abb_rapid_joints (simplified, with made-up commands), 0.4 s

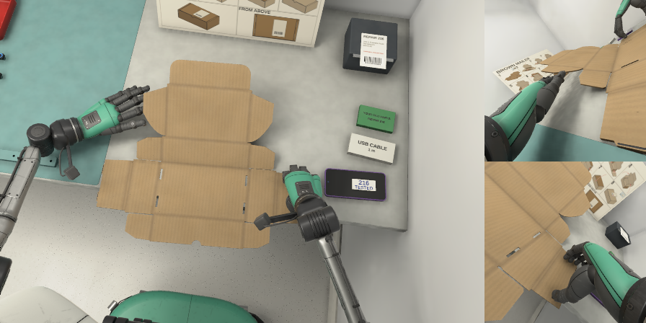R joints 2 43 -17 113 29 -59 17, 448 -237 817, 1 0 -100, 97 23 1, 71, tips 14 3 124, 20 89 126, 5 89 125, -13 90 122, -28 90 109. L joints 28 21 -15 54 107 -53 -96, 585 167 792, 36 -49 -79, -48 63 -61, 28, tips 55 -104 75, 26 -140 101, 5 -153 102, -18 -145 97, -39 -118 91. Torso joints 306. Base. Camera 149 -140 1829, 34 2 -94, 14 -99 3
T_ROB_R: MoveAbsJ [1.8,42.5,-16.9,113.4,29.1,-58.6,17.0], v10, fine, tool0;
T_ROB_R: g_MoveTo 70.9;
T_ROB_R: Set_thumb [14.4,3.3,124.1];
T_ROB_R: Set_index [20.5,89.2,125.6];
T_ROB_R: Set_middle [4.6,89.0,125.1];
T_ROB_R: Set_ring [-12.9,90.2,121.8];
T_ROB_R: Set_little [-27.5,90.3,108.8];
T_ROB_L: MoveAbsJ [27.8,21.0,-14.6,54.3,106.7,-52.6,-95.6], v10, fine, tool0;
T_ROB_L: g_MoveTo 27.8;
T_ROB_L: Set_thumb [55.3,-103.8,74.8];
T_ROB_L: Set_index [26.0,-140.0,101.2];
T_ROB_L: Set_middle [4.6,-153.2,102.0];
T_ROB_L: Set_ring [-17.8,-144.7,97.2];
T_ROB_L: Set_little [-38.9,-118.2,90.8];
Set_torso [305.8];
Set_base [0.0,0.0,0.0];

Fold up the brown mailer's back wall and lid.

T_ROB_R: MoveAbsJ [1.4,41.9,-17.6,111.7,28.5,-57.1,16.7], v20, fine, tool0;
T_ROB_R: g_MoveTo 68.1;
T_ROB_R: Set_thumb [19.5,9.2,125.1];
T_ROB_R: Set_index [20.6,89.4,125.8];
T_ROB_R: Set_middle [4.4,94.1,126.4];
T_ROB_R: Set_ring [-13.0,90.6,121.6];
T_ROB_R: Set_little [-27.9,91.6,108.0];
T_ROB_L: MoveAbsJ [29.1,26.5,-16.9,62.1,106.9,-65.6,-90.1], v150, fine, tool0;
T_ROB_L: g_MoveTo 29.2;
T_ROB_L: Set_thumb [55.4,-104.2,75.0];
T_ROB_L: Set_index [26.4,-143.5,95.7];
T_ROB_L: Set_middle [4.3,-153.5,101.7];
T_ROB_L: Set_ring [-17.9,-144.8,97.1];
T_ROB_L: Set_little [-40.0,-122.8,85.2];
Set_base [0.1,0.0,0.0];
